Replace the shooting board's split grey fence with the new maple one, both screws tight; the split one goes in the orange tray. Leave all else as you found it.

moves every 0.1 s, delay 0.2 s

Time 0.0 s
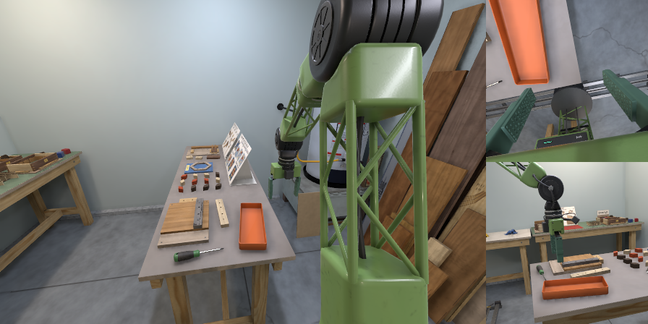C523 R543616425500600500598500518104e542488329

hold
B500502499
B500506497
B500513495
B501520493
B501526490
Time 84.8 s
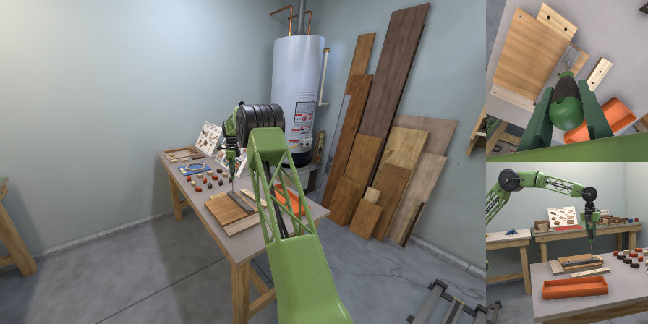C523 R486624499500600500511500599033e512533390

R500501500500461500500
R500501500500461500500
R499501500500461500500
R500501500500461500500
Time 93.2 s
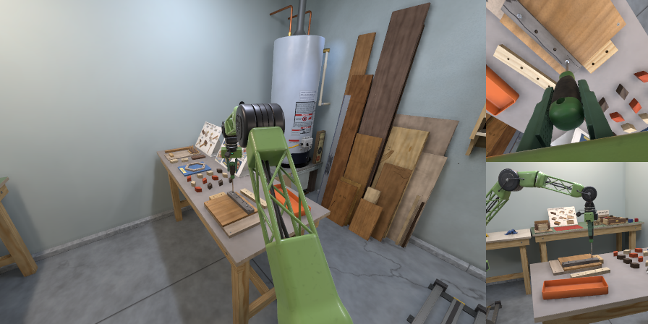C523 R486623499501600500400501497033e512533389

R500494500500506501500
R500494500500519500500
R500498500500533500500
R500500500500538500500
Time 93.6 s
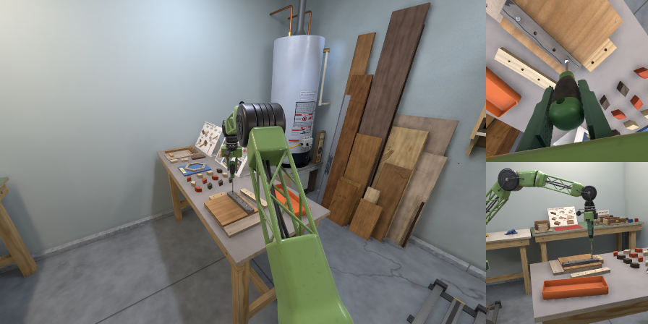C523 R486622499500600500400500506033e512532389

R500499500500539500500
R500500500500539500500
R500500500500538500500
R500499500500538500500
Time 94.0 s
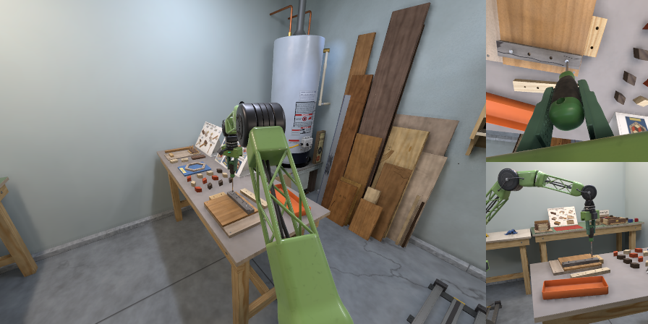C523 R486622499500600500420500560033e512532389

R500500500500539500500
R500500500500539500500
R500500500500539500500
R500500500500539500500
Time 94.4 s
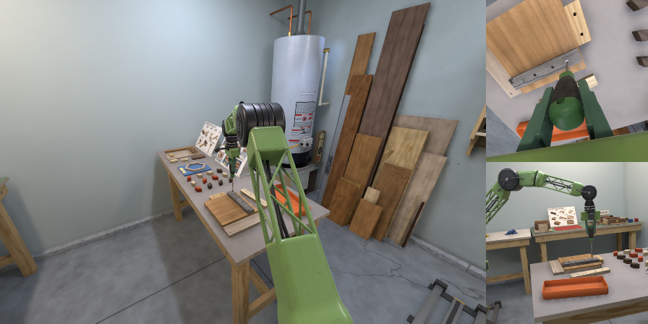C523 R486622499500600500468500595033e512532389

R500500500500539500500
R500499500500539500500
R500499500500539500500
R500500500500539500500
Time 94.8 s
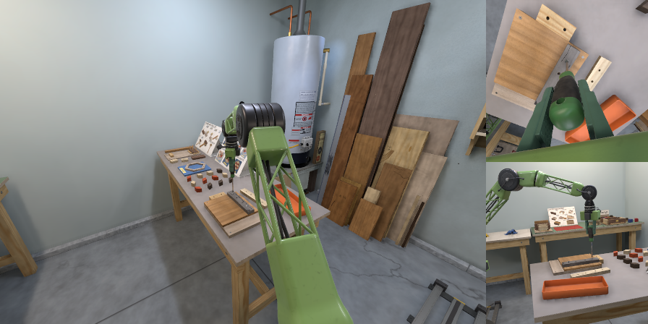C523 R486622499500600500527500596033e512532389

R500500500500538500500
R500500500500538501500
R500500500500539501500
R500500500500539500500
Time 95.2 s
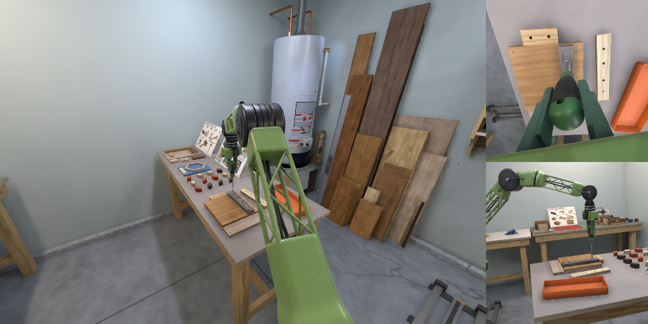C523 R486622499500600500577500564033e512533389

R500500500500539500500
R500499500500539500500
R500499500500539500500
R499500500500539500500
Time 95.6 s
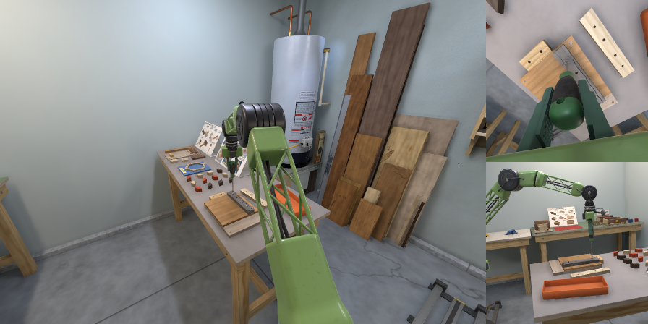C523 R486622499500600500600500508033e512533389

R500500500500539500500
R500500500500539500500
R500500500500539500500
R500500500500538500500
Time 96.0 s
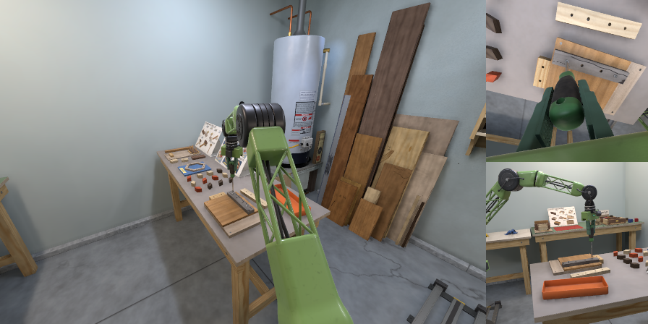C523 R486622499500600500587500450033e512533389

R500499500500538500500
R500499500500539500500
R500500500500539500500
R500500500500538500500
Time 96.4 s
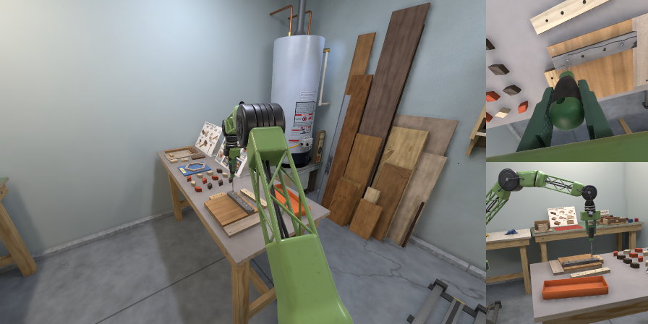C523 R486622499500600500543500410033e512533389

R500503500500525500500
R500506500
R500506500500488500500
R500502500500471500500
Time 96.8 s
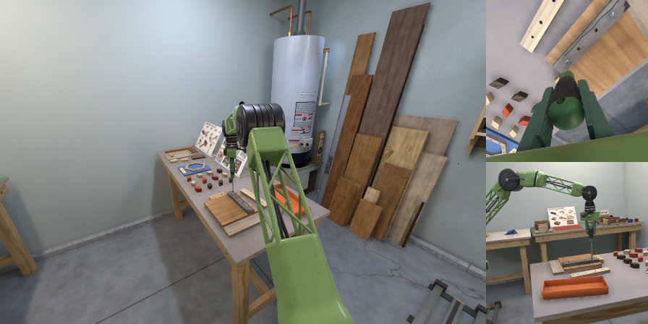C523 R486623499500600500500500400033e512533389

R500501500500463500500
R500501500500461500500
R500501500500461500500
R500501500500461500500
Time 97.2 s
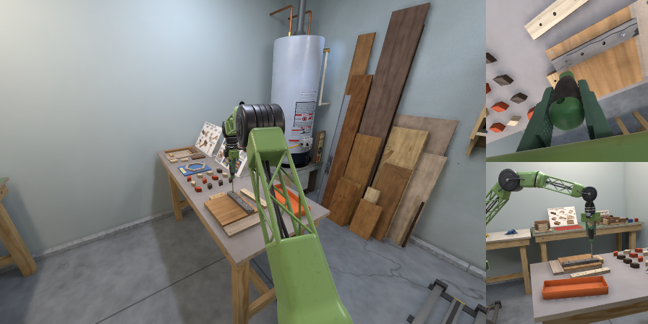C523 R486623499500600500542500409033e512533390

R500501500500460500500
R500501500500460500500
R500501500500460500500
R500501500500459500500
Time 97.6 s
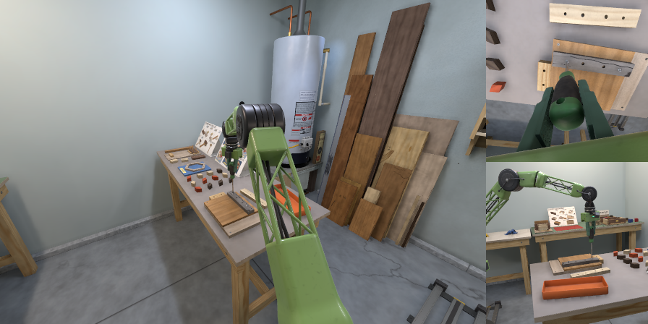C523 R486623499500600500587500451033e512533389

R500501500500460500500
R500501500500461500500
R500501500500461500500
R500501501500461500500
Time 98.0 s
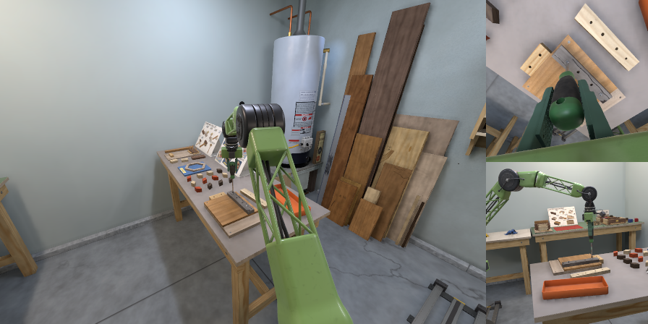C523 R486623499500600500599500510033e512533389

R500501501500460500500
R500501500500460500500
R500501500501461500500
R500501500500461500500
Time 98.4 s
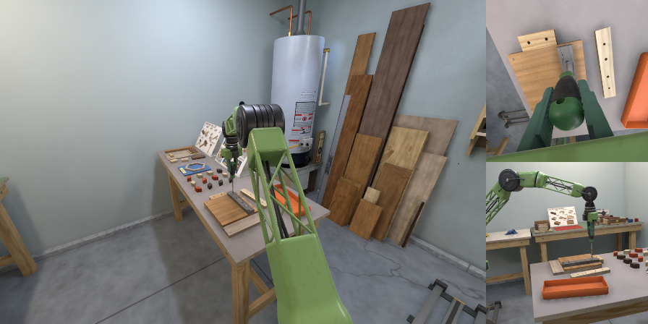C523 R486623499500600499575500566033e512533390

R500501501500461500500
R500501500500461500500
R500501500501461500500
R500501500500461500500
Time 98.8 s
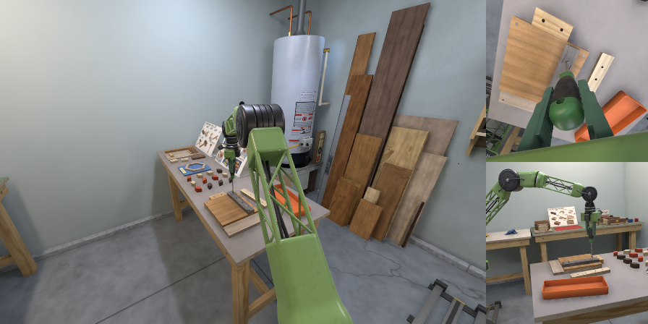C523 R486623499500600500524500597033e512533390

R500501501500461500500
R500501500500462500500
R500501500500462500500
R500501500500461500500
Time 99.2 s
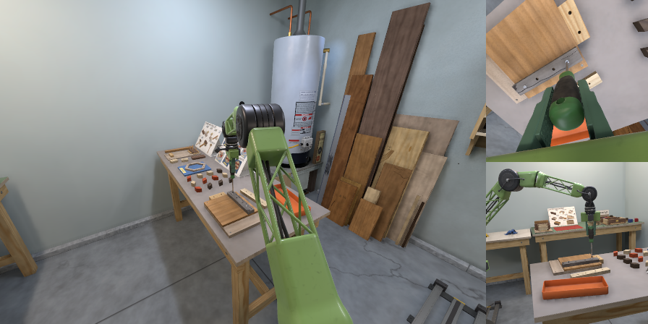C523 R486623499500600500465500594033e512533390

R500501500500461500500
R500501500500461500500
R500501500500461500500
R500501500500461500500
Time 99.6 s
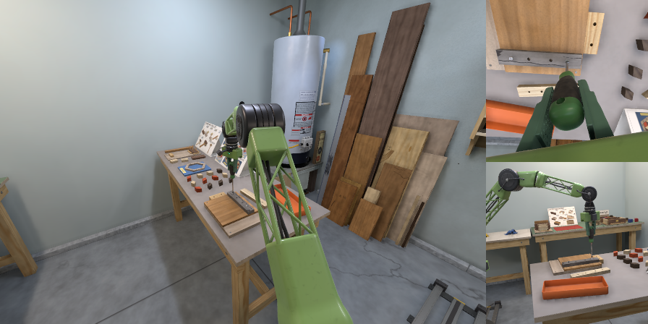C523 R486623499500600500418500557033e512533389

R500501500500463500500
R500501501500477500500
R500501500500492500500
hold
